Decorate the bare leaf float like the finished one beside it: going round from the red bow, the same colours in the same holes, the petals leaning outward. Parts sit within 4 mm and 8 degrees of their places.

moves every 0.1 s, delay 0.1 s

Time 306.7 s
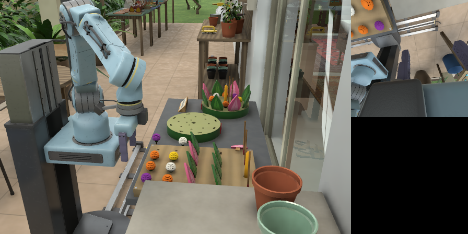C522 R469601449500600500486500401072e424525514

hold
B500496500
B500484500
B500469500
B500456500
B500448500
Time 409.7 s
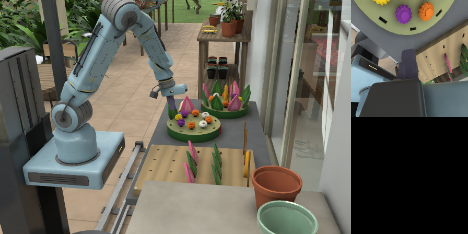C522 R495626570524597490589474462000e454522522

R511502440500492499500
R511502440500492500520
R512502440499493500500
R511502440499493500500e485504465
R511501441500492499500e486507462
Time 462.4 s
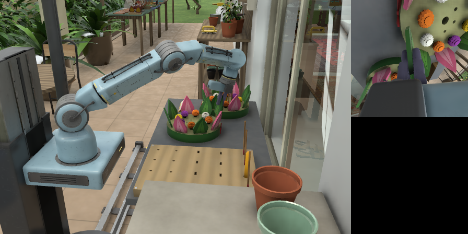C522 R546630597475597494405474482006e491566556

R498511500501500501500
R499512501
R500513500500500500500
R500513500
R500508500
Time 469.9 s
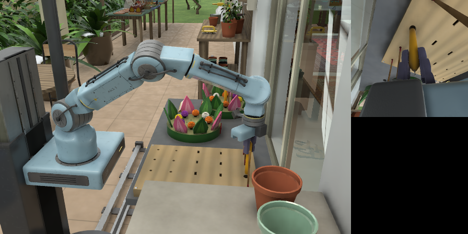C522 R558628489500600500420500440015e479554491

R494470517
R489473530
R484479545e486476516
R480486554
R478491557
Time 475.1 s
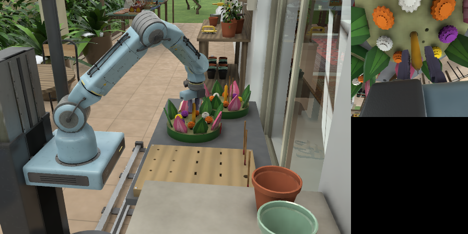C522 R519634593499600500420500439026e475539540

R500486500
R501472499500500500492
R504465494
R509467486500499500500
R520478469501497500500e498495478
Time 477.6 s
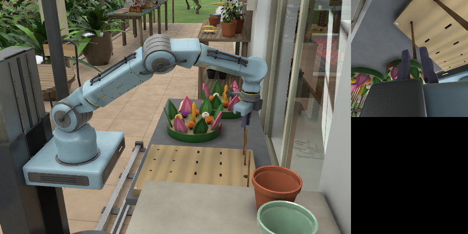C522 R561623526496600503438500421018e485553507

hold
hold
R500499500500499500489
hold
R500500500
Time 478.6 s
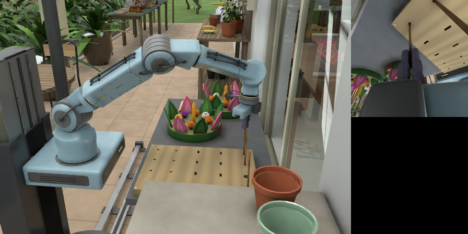C522 R560623526496600503439500421004e485553506

R500481500
R500489500
hold
hold
R500500500
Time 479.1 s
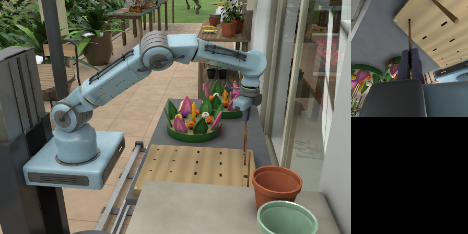C522 R560617526496600503439500421004e483550508

R499499502
R494495510e496495500
R487489521
R479482533
R474477544501500500500
R471476548
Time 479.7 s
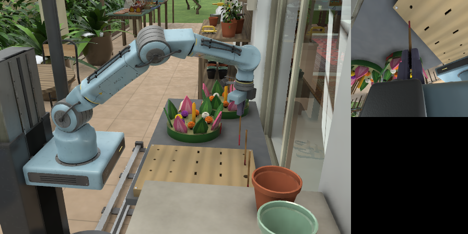C522 R554612535496600503439500421004e479545510

R470476548
R470475548500500501500e484481518
R471475548
R471476548501500501500
R470475549
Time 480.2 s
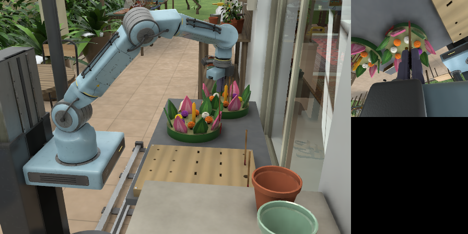C522 R538599561496600503439500421004e470533521

R470475548
R471477547
R472480545
R475486542501500501500
R481497531
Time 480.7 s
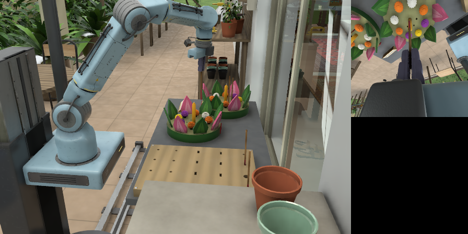C522 R522586587495600504439500421004e461526533

R488508520e502502506
R492517512e505504502
R496523508
R498529504
R499534501
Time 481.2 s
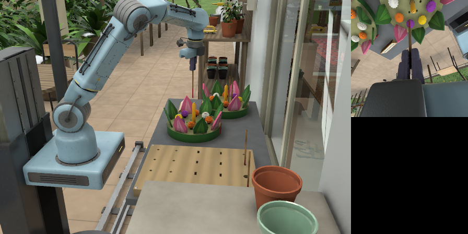C522 R515591598495600505439501421004e462527537

R500536500
R500534500
R500531500
R500526500e511508499
R500515500
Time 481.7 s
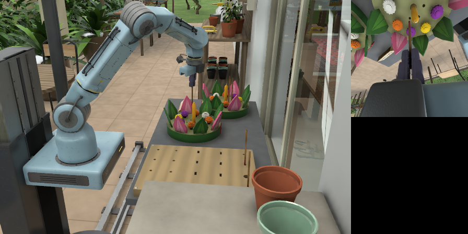C522 R515610598494600505439500421004e467531538

hold
hold
hold
R498504502
R497508503
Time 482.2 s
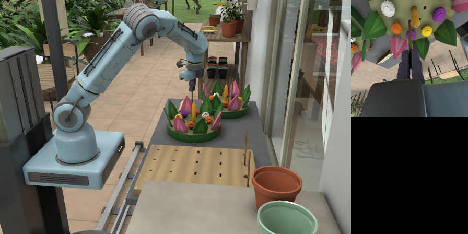C522 R515614598494600505439501421004e469532537

R498510502
R499511500
R499511500
R498512500
R498512499
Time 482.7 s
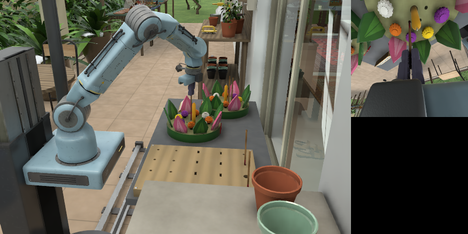C522 R514619599494600505439500421004e471534538

R498512499500500501500
R499507499
R500503499
hold
hold
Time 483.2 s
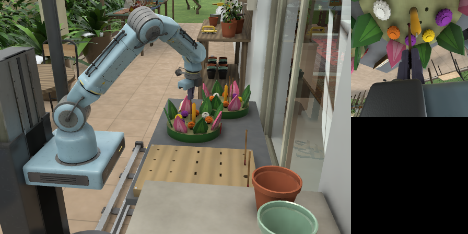C522 R513623599494600505439501421004e472535538

R500501499499500500512
hold
hold
hold
hold
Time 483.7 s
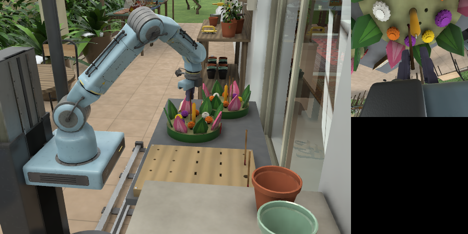C522 R513624599494600505439500421018e472535538

hold
R501500501
R502499503
R502498503
hold
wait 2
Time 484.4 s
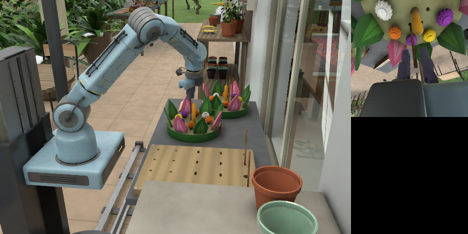C522 R514623599494600505439500421018e472535539

R501486500
R503472496
R508472484500499500500
R515479470500498500500e495495480
R522489455500497500500e499498473
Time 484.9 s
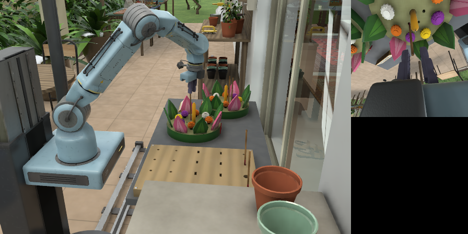C522 R516613595494600504440500420018e469532537

R526497444500495500500e501500470
R528501440499495500500e503503470
R529502439499495499500e504506470
R529501440500495499500
R529501440500495500500
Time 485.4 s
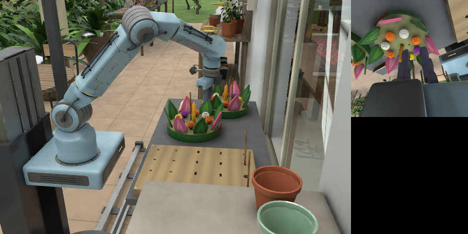C522 R531612564495600504447500415018e470533521

R529501441499495499500
R528501440499495499500
R528501439499495499500
R529501440500495499500e512519475
R528501441500495500500e513522476
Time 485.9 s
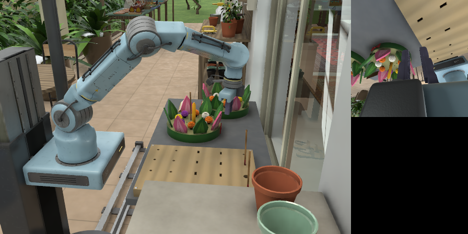C522 R547612531495600502456500410018e473539507

R526503444499496500500e514523481
R519506460499497499500
R511509478
R505506491
hold
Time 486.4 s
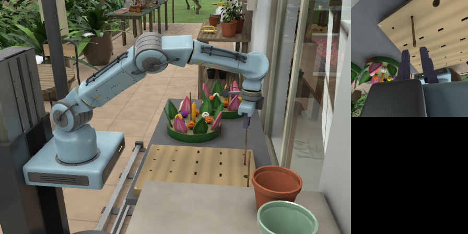C522 R558615509496600502461500408018e480550498

hold
hold
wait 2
R501509500500499500500
R502517499
R501520499
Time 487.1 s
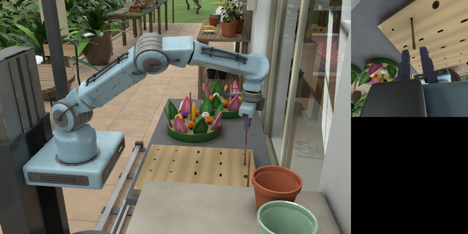C522 R558616509496600502461500408018e480551498

R499518499
R498516497
R498513496
R498507497
hold
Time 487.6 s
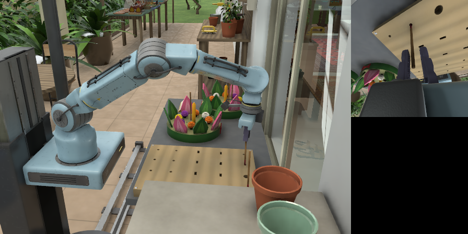C522 R558626508496600502462500408018e481553496

hold
R500500500500500500489
hold
hold
hold
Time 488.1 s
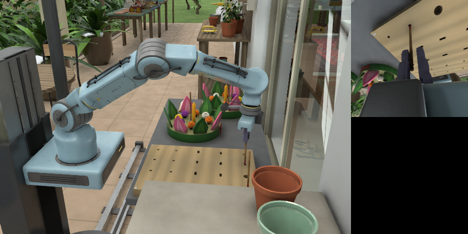C522 R557626507496600502462500408007e481554495

R500499500500500500497
hold
R500498500
R500491500
R500483500
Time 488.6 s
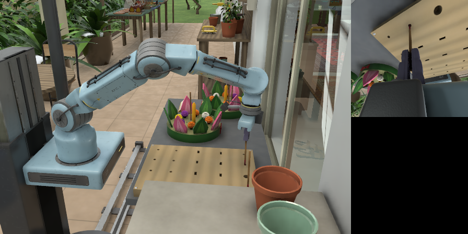C522 R557626507496600501462500408004e481553496

R500480500
R500482500
R500489500
hold
hold
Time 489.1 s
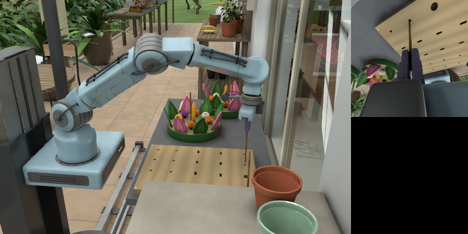C522 R557617507496600502462500408004e480550497

hold
R500500500
R500493501
R499481503
R493472511
R486470524e486481508
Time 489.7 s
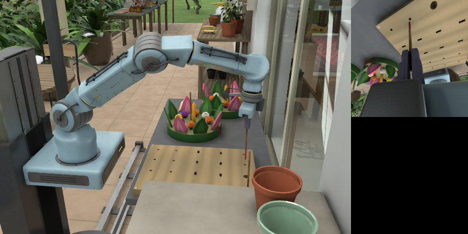C522 R557613508496600502462500408004e479549498

R478473539
R472481549
R468486555
R467488556501499501500
R467488556
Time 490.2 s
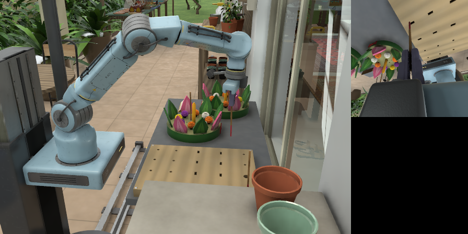C522 R545601529496600502461500408004e469536506

R468488556500500501500
R468488556e486485521
R468487556e487488520
R468488554e488490521
R468490554
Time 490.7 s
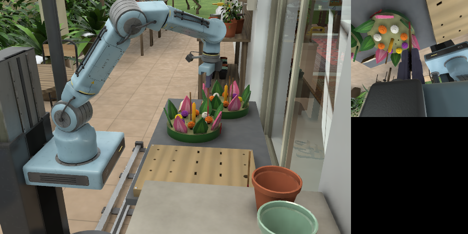C522 R527594560495600502462500408004e460526518

R473496548
R479505537501500501500
R486514525
R491521515
R495527509
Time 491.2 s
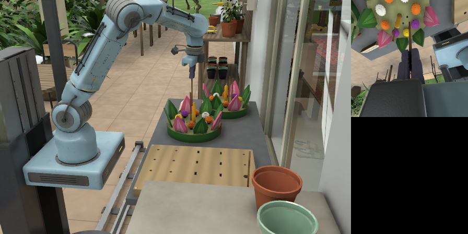C522 R513595583494600502462500408004e458524528

R498532504
R500533501
R500531500e514509498
R499522500
R500510500
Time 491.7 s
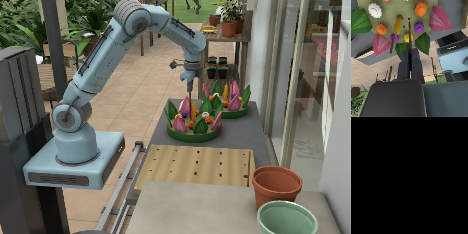C522 R512611585494600502462500408004e464528529

hold
hold
hold
R499505501
R498509502
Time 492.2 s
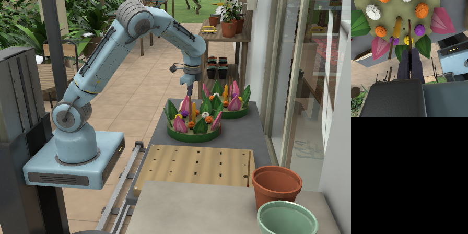C522 R512614585494600503462500408004e465529529

R499511501
R500510500
R499510500
R498512500
R499513499
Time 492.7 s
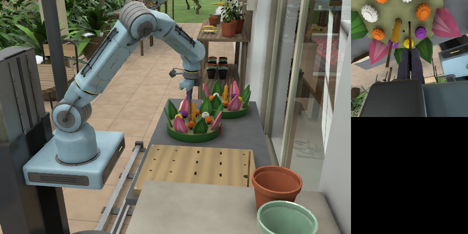C522 R511620586494600502462500408004e467530529

R499512499
R499507499
hold
hold
R499500500499500501512
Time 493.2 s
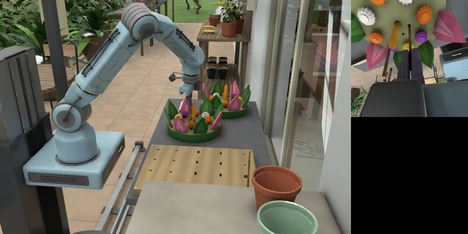C522 R511624586495600503462501408004e468531530

hold
hold
hold
hold
R501499502
R502499503
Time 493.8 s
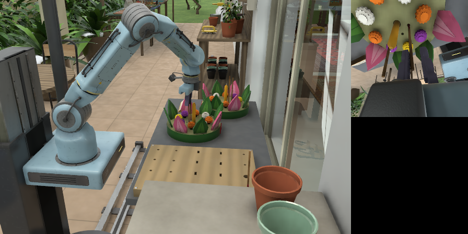C522 R511624586494600502462500408018e469532530

R501499502
hold
hold
hold
R501487500
R503474498
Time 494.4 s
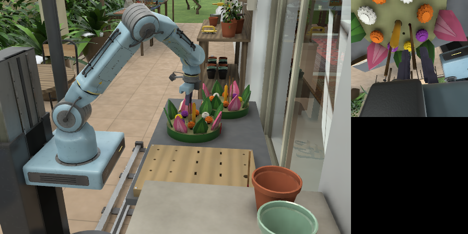C522 R511624586494600502462499408018e469532531

R506471488
R510477475500502500500e490493483
R515487459500503500500
R520496446500504500500
R522501440500504500500
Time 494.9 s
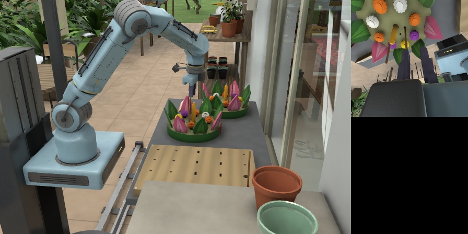C522 R515611576494600502460500409018e463528524

R522501440500504500500
R522501441500504500500e500505473
R522501441500504499500e501507473
R522501440500504499500e502508474
R522501440499504500500e504509476
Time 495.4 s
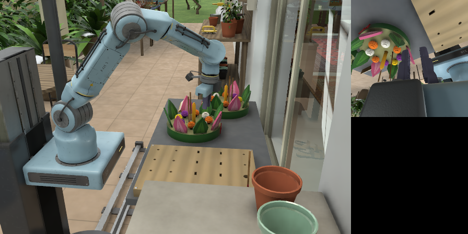C522 R528612543495600503453500412018e462529509

R522501441499504500500e506511477
R522502441500504500500e507514477
R521501441500504499500e508516478
R522501440499504499500e509518478
R522501440499504500500
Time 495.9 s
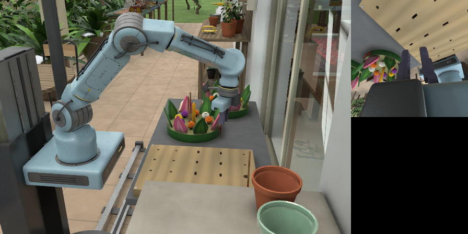C522 R540612510496600503446500416018e465536496

R522502441500505500500
R521501443500504499500
R519502446500504499500
R514506461
R508509479499501500500
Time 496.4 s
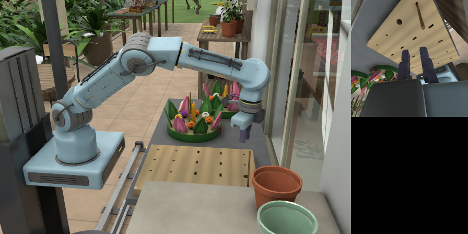C522 R552613478496600503440501420018e473550486

R503506492
hold
hold
hold
R501512501500501500500
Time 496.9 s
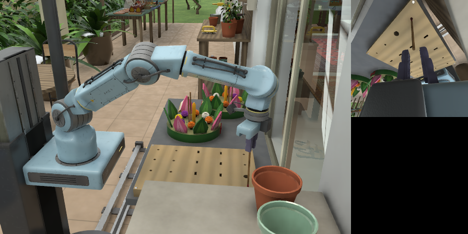C522 R554615472496600503439500421018e476554484

R502524500
R499526498e500509490
R496520496e497506489
R496511496e498502494
hold
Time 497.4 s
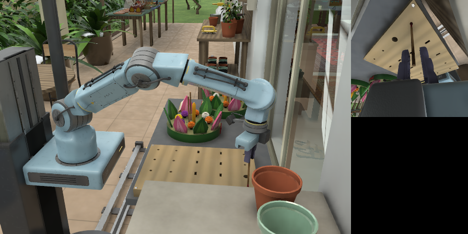C522 R553625471496600503438500421018e476557481

hold
R500499500500500499489
hold
R500500500500500500500
hold
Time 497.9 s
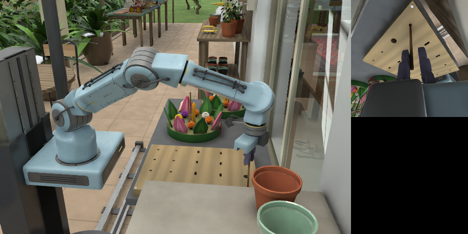C522 R553626471497600503439500421011e476557481

R501499501500500500497
R500491500
R500482500
R500479500
R501482500
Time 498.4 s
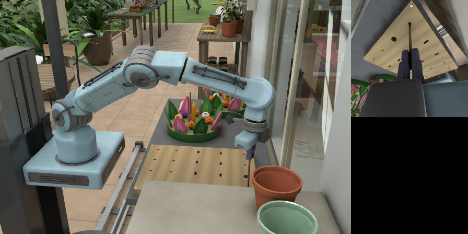C522 R553622471497600502438500421004e475555482

R501489500
hold
R500500500
hold
R499499502
